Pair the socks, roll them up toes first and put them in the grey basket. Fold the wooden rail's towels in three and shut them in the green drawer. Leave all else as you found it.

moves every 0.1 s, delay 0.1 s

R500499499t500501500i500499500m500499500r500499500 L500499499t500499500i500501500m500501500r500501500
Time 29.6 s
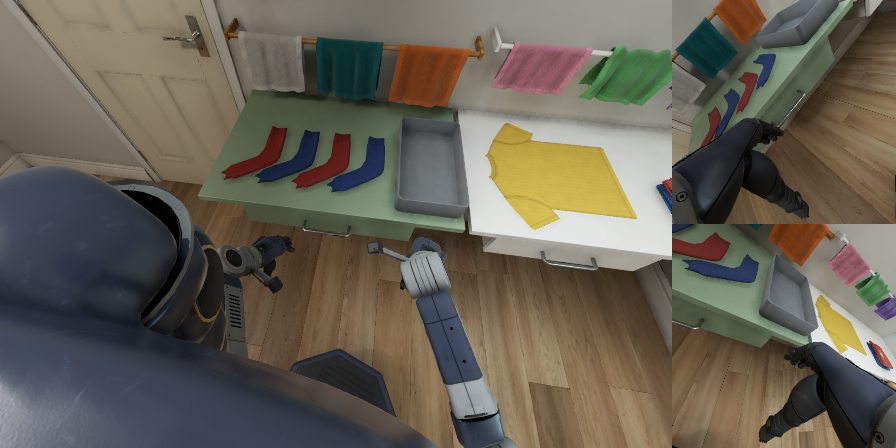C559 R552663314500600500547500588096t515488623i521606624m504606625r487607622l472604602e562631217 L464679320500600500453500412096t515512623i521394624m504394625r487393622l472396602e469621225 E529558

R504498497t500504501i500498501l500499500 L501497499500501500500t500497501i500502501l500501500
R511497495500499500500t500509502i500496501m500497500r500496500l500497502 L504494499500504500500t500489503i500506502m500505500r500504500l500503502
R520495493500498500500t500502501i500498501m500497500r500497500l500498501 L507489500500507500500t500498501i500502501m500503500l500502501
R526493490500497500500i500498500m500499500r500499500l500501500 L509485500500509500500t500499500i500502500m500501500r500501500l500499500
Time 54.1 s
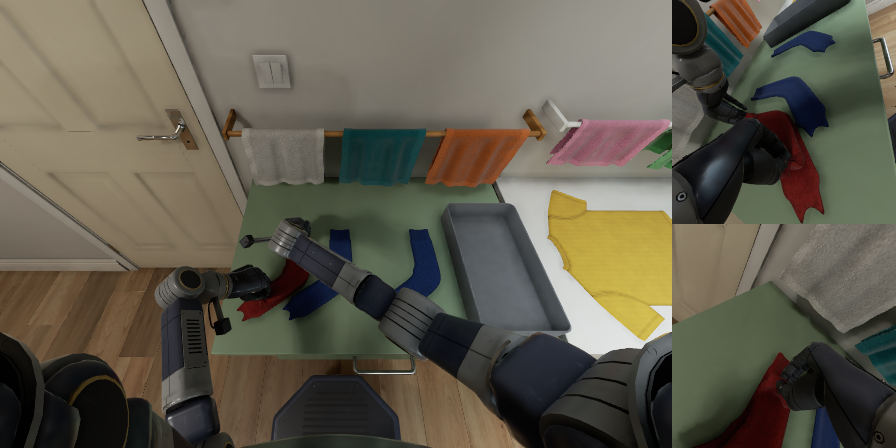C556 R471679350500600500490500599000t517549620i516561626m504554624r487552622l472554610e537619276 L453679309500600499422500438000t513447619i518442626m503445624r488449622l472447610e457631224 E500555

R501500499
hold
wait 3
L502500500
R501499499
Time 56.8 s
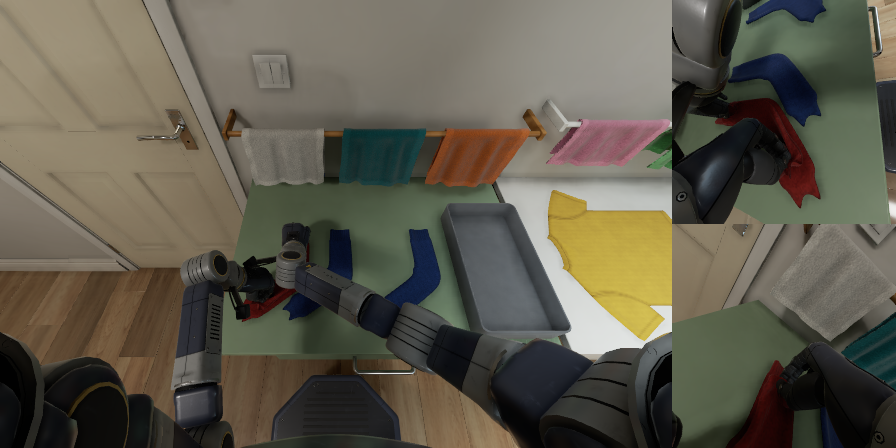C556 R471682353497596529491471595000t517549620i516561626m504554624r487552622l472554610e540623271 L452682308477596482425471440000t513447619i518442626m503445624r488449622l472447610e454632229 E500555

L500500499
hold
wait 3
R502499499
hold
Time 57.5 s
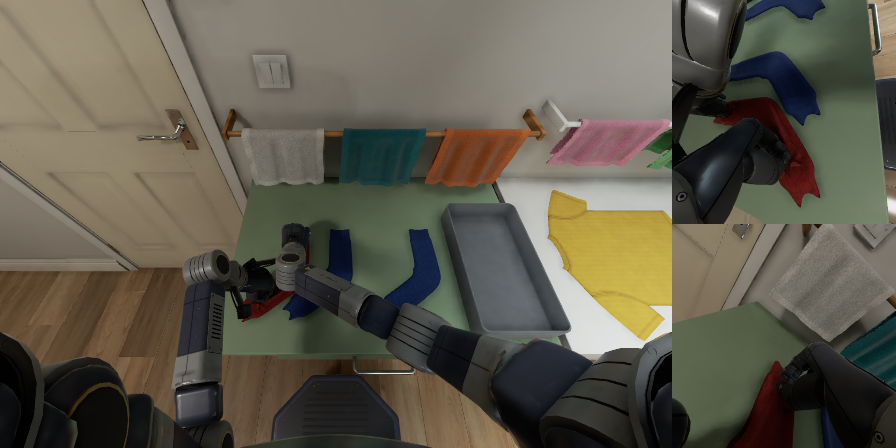C556 R471682353497595531491469595000t517549620i516561626m504554624r487552622l472554610e540623271 L451682308476595481426470440000t513447619i518442626m503445624r488449622l472447610e454632229 E500555

hold
R501499500
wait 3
R501499499499500500500t501517491i504480493m500496498 L501499499500500499500t505483491i502520492m501507497
R501499500t500513494i504482494m500498499 L500499498t503496498i502513495m501503499r500497500l500497500
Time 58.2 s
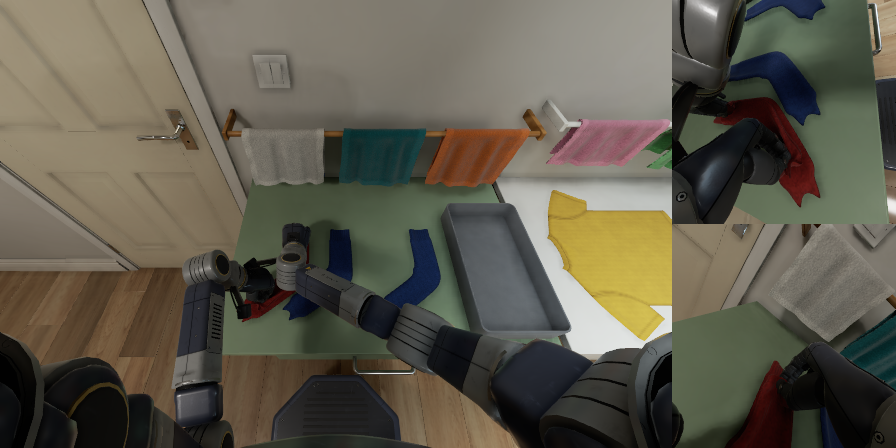C556 R471682353497595530491470595000t518549620i517561626m504554624r487552622l472554610e540623271 L452682307477595481425470440000t514447619i519443626m503445624r488449622l472447610e454632229 E500555

R500498502498500500500t499507497i503485495m500499499r500501500l500501500 L499499498501500499500t502512504i501503499m501498501r500494500l500495500
R500498502497500500500t496494501i501493497m500504501r500506500l500506500 L499499498502500498500t501518505i501498500m500495501r500492500l500492500
R500498503497500500500t496485504i501499499m500507502r500508500l500505499 L499498498502500497500t501518505i501496500m500493501r500492500l500493500
R501498503497500500500t496484504r500507500l500506500 L499498497502500497500t501512503m500496500r500495500
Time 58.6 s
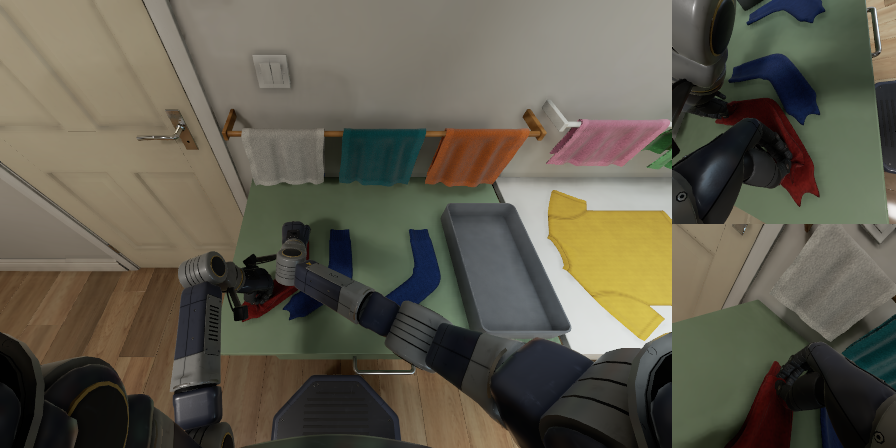C556 R471682354497596527491473596000t517543622i521558625m504557624r487557622l472558609e539622272 L451682307479596483425474440005t515462624i521442625m504441625r488441622l472440610e455632228 E500555

R500498503497500500500t498484502i500505500m500506501r500507500l500507500 L498499497502500498500t500508501i500495500m500495500r500495500l501495500
R500498503497500500500t499493500r500504500 L498499497502500498500t500504500i500497500m500497500r500497500
R500497503497500500500t500494500i500506500m500505500r500506500l500507500 L499498497502500498500t500506500i500495500m500494500r500495500l500494500
R501497503497500500500t500498500i500504500 L499498498502500497500t500503500i500497500m500497500r500497500l500497500
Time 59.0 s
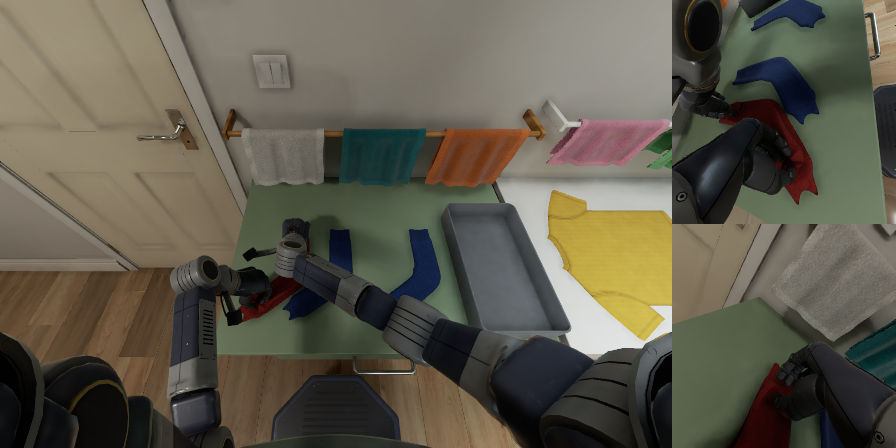C556 R470681356498598522491478597019t515529624i521564625m504564625r487564622l472566609e538620274 L450682306483598486424478439018t515469624i521437625m504437625r488436622l473434610e455631226 E500555

R502498503497500499500t500495500i500505500m500505500r500505500l500506500 L498498498502500497500t500506500i500494500m500495500r500494500l500495500
R501499503496500499500m500504500 L498498497502500497500t500503500i500497500m500497500r500497500
R500498503496500500500t500495500i500505500m500505500r500505500l500505500 L498498497502500498500t500506500i500494500m500494500r500494500l500494500
R500498503497500500500t500496500m500504500 L498499497502500498500t500503500i500497500m500497500r500497500l500497500
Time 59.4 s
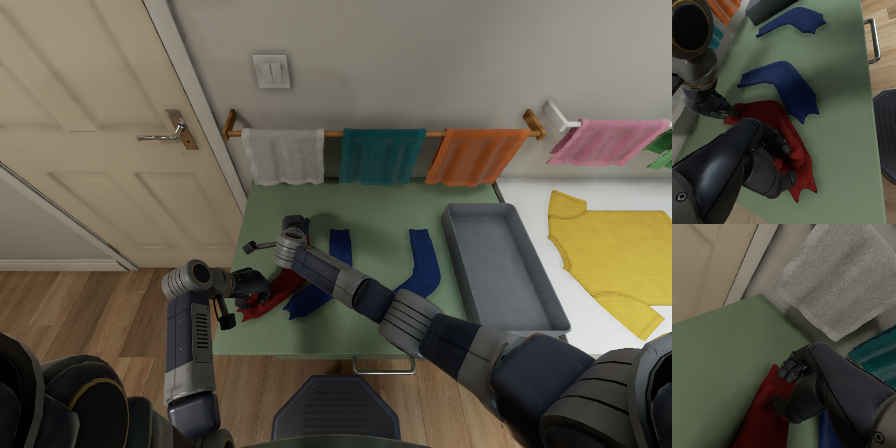C556 R471681357498599516490484598030t515524624i521569625m504569625r487570622l472572609e536619276 L449681306487599489423483439028t515475624i521431625m504431625r487431622l473429610e456631225 E500555

R501498504497500500500t500495500i500505500m500505500r500505500l500505500 L498499497502500497500t500506500i500494500m500494500r500494500l500494500
R501498503496500500500 L499498497502500497500t500503500i500497500m500497500r500497500l500497500
R501498502496500500500t500495500i500505500m500505500r500505500l500505500 L499498498502500497500t500506500i500494500m500494500r500495500l500494500
R501496502497500500500 L499497498503500497500t500504500i500497500m500497500r500498500l500497500
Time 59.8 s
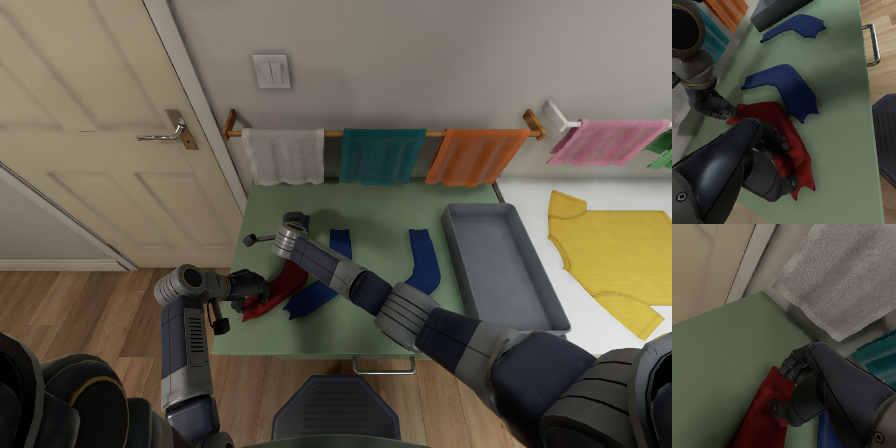C556 R471681359499599511490489599040t515519624i521574625m504575625r487575622l472577609e535617278 L448681305492599493422489438039t514480624i521426625m504426625r487425622l472423610e457631224 E500555

R501493501496500499500t500496500i500503500m500503500r500503500l501503500 L500493498503500497500t501504500i500497500m500497500r500497500l500497499
R501489500495500499500 L500489498503500497500
R500483500496500500500 L500484499503500496500l500499500
R501479500496500500500 L500480499502500496500t500501500
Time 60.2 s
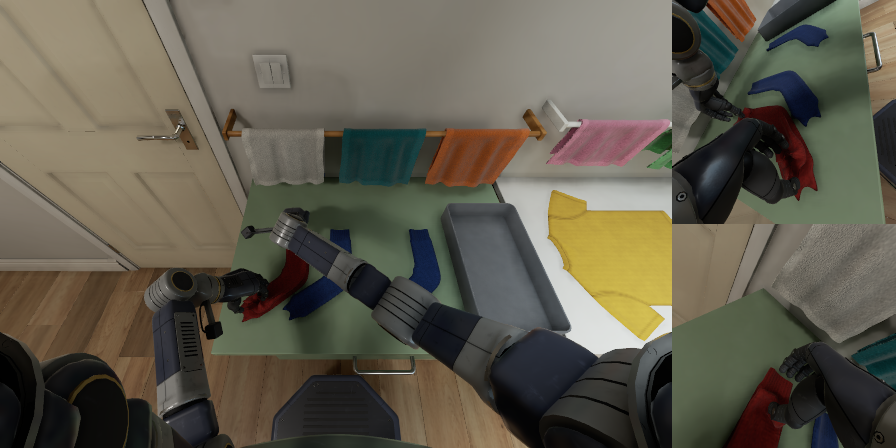C556 R471677359500600505490495599046t515516624i521577625m504577625r487578622l473580609e534615280 L448677305496600497422495438046t515483624i521423625m504423625r487422622l472420609e458631223 E500555

R502481499496500500500 L500481499502500497500
R501485499497500500500e501496507 L501485499502500498500
R500492499 L501492499
hold
